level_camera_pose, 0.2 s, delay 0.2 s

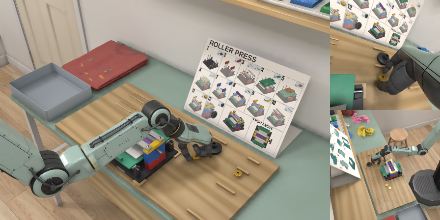R 65 925 908, 4 100 1, 96 -4 26, 17, tips 19 31 149, 20 82 150, 8 53 89, -13 49 80. Base. Camera 965, -3 62 78, 100 4 0
R516731477504600501596496526017t500500500i500500500m500500500r500500500 B500500500

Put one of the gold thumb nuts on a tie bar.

R516732477504600501596496526008t500506500i501494500m499500500r500500501
